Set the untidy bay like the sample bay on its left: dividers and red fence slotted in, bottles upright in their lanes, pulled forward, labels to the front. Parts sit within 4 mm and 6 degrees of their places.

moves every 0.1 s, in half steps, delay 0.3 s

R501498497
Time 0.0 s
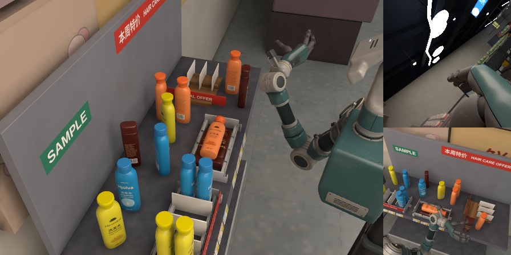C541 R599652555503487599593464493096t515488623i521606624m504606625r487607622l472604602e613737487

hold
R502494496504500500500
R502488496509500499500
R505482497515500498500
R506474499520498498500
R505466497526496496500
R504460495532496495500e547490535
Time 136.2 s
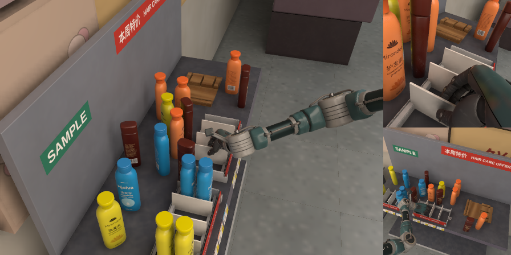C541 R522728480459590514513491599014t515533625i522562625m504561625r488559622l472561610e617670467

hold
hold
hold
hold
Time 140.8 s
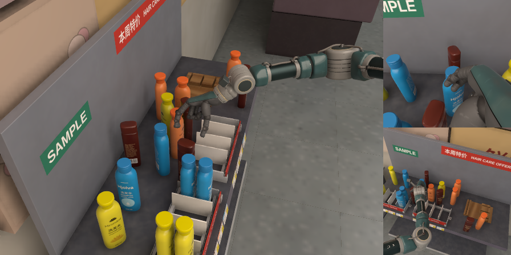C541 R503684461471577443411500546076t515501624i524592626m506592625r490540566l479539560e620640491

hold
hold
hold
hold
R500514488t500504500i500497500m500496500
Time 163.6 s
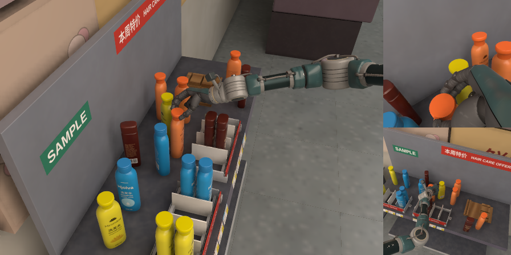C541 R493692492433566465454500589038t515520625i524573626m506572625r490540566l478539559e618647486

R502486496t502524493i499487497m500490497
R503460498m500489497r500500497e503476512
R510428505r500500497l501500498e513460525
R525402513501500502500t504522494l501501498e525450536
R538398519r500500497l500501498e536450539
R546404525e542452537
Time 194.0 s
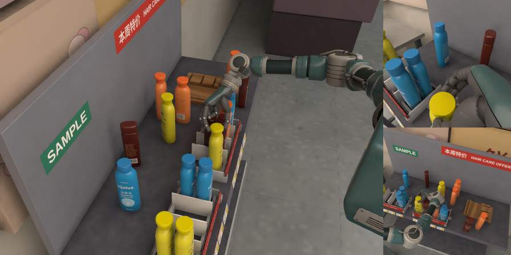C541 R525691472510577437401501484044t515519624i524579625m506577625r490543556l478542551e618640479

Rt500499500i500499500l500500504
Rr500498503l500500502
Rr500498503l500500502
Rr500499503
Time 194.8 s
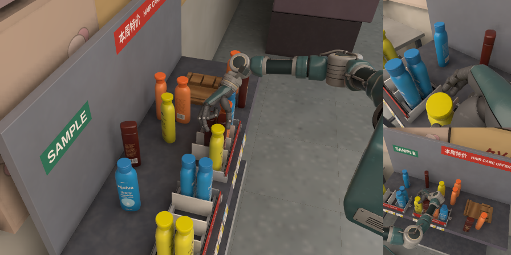C541 R525691472510577437401501484054t515512624i524582625m506581625r490539564l478539558e618640479

R500498496
hold
hold
hold
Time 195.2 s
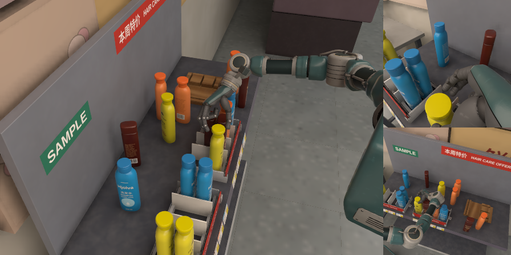C541 R525691472510577437401501484054t515512624i524582625m506581625r490540566l479539560e618640479

R500476507t500499500i500501500m500501500
R496456517502502499500t500497500i500502500m500503500
R489450528502512499500t500495500i500505500m500505500
R481460531503526498500i500504500
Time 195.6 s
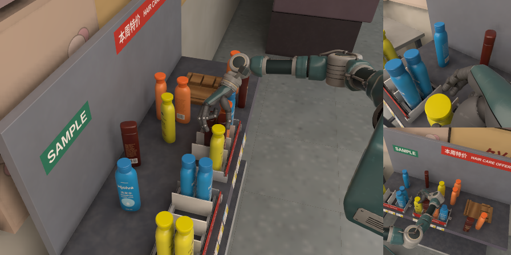C541 R525690472511577437401501484055t515512624i524582625m506582625r490540566l479539560e618640479

R473474536505544497500
R467486537507558496500e526478507
R463492540507566496500e526472507
R460492542507568496500e516472507
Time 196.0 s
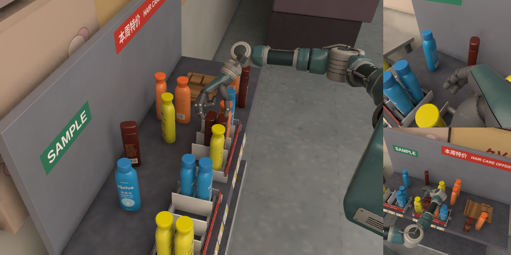C541 R521682479501578438400503502064t515508624i524586625m506586625r490540566l479539560e620636481

R459492540507568496500
R459492536507566496500
R460490534507564496500
R461490532507564496500e474500500
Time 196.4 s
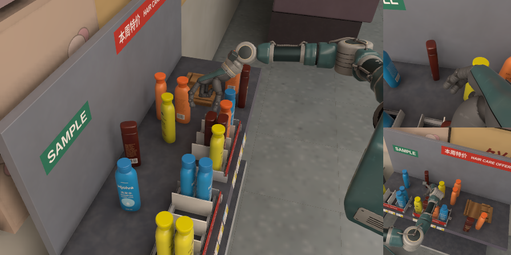C541 R512681489476581447412506548064t515507624i524586625m506586625r490540566l479539560e623630482

R459490533507568496500e460514497
R456492535507570496500
R453490539507572496500
R453492539508572495500
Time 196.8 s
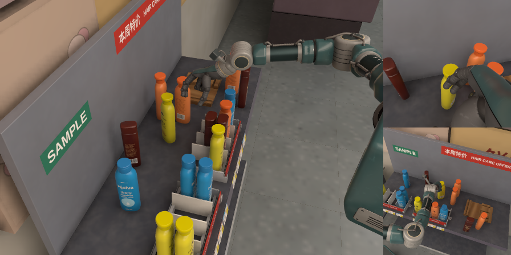C541 R503680497459584465443506582064t515507624i524586625m506586625r490540566l479539560e618628483

R456492535508572495500
R457492534507570496500
R465494527504560495500e402498467
R472496520504544495500
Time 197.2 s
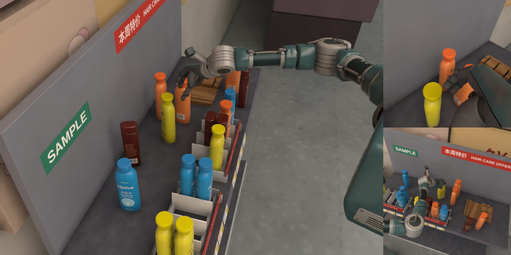C541 R493678506451587492489503599064t515507624i524586625m506586625r490540566l479539560e601631480

R486496511502528496500
hold
hold
R502500496502500499500
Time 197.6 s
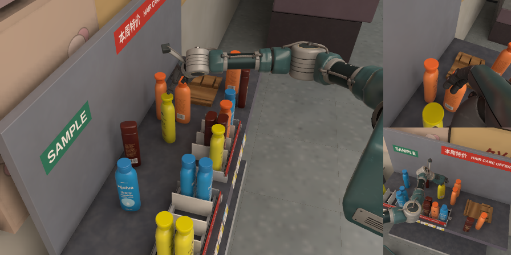C541 R486677512454588510522500598064t515507624i524586625m506586625r490540566l479539560e585631474

hold
R500500496t500502500i500499500
R498510497t500505500i500494500m500495500
R495526496t500505500
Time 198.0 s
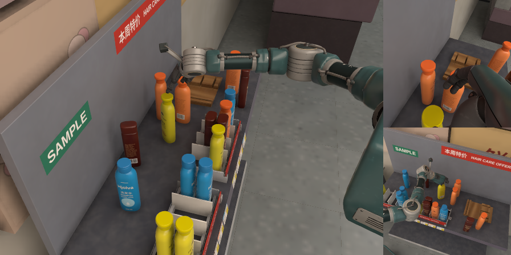C541 R486677513455589511523499597064t515507624i524586625m506586625r490540566l479539560e585631474

R491542496i500496500
R488552496t500507500i500497500r500500499l500500499
R489550497t500501500i500499500r500499500l501500500
R492538498r500499500
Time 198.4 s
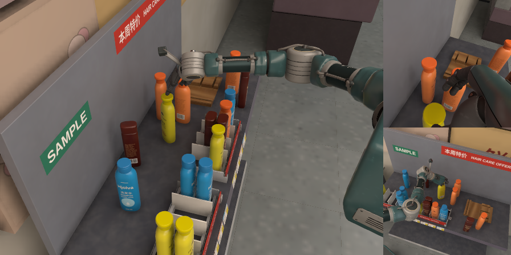C541 R485682513455589511523499597055t515512624i524581625m506582625r490540566l479539560e583633472

R494520499t500503500i500496500m500496500r500500501
R498510497r500501500
R498504497i500496500m500496500
Ri500499500m500499500
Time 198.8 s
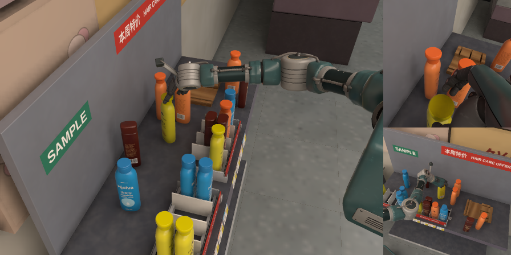C541 R483691513455589511523499597051t515514624i524579625m506581625r490540566l479539560e580637469

Rt500509499i500496500m500497500r500500498l500500498
Rt501517497i499492499m500493499r500500497l500500497
Rt501519496i499490499m500492498
Rt501514497i499490498r500500497l500500497
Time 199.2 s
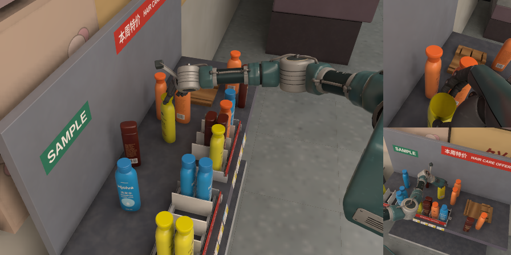C541 R482692513455589511523499597042t515519624i524576625m506577625r490540566l479539559e579637469

Rt502515496i499489498m500494498r500500497
R502482496500498500500t502519495i499485497m500490498l501501498
R504458495500496500500t502513497i499488498m500494499r500500497l501501498e507478512
R506440491501484502500t502514497m500494499l500501498
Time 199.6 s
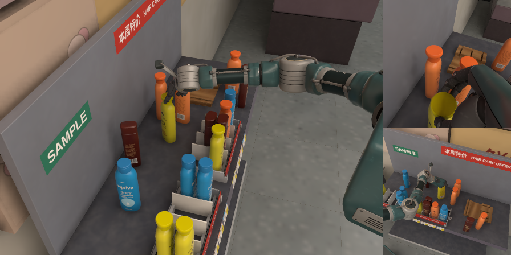C541 R482692513455589511523499597036t515523624i524575625m506574624r490540562l479540556e579637469

R514440484500468500500t503517496i498488498m500493498r500501497l500500498
R519446478500450500500t503520495i498487498m500492498l500500498
R522450475500436500500t504521495r500501498l500501498
R522452472500430500500e572472532
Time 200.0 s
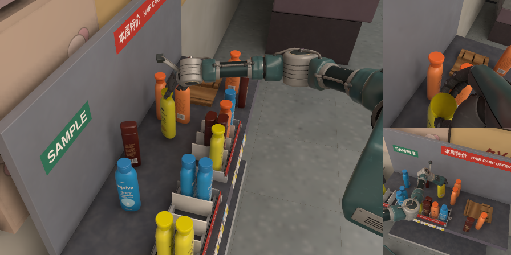C541 R483683511454589506511499599036t514522624i524574625m506573625r490540559l479541553e585633473

R521452470500428500500i498486497r499501499
R522456467500428500500
R523462465499428498500
R526472462499426498500i499486497r500501499
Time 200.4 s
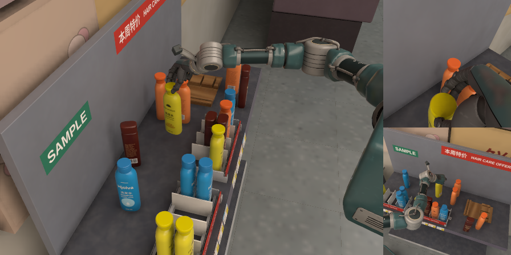C541 R488674506457589484465499593036t515523624i524574626m506572625r490541557l478542551e601628480

R527480457500426500500
R530490453500428500500
R530494450498428501500
R532498449498428501500
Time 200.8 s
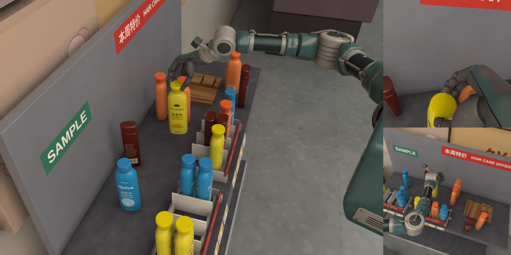C541 R494668498471589465423499563036t515523624i524574626m506572625r490542556l478542551e608626482

R531498448500426500500
R530498446500426500500
R530498446499426498500e455502488
R530498446499428498500
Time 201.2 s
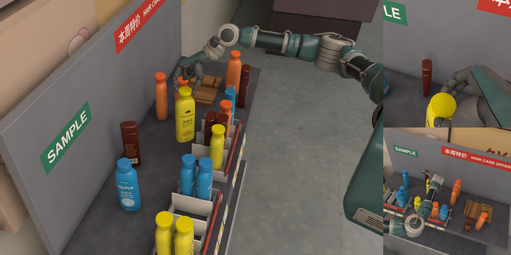C541 R501668488491589455402499517036t515523624i524574626m506572625r490542556l478542551e607629481

R529496449499432498500
R526496455500442500500
R521496466502454499500
R514496477502472499500
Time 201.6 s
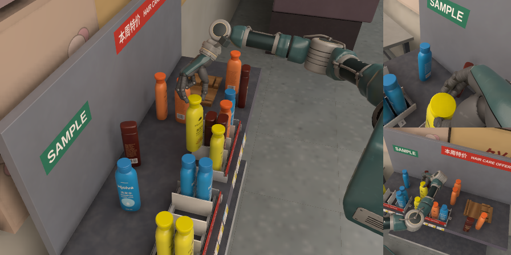C541 R508667478514589456406498467036t515523624i524574626m506572625r490542556l478542551e598630479

hold
hold
hold
R500498496
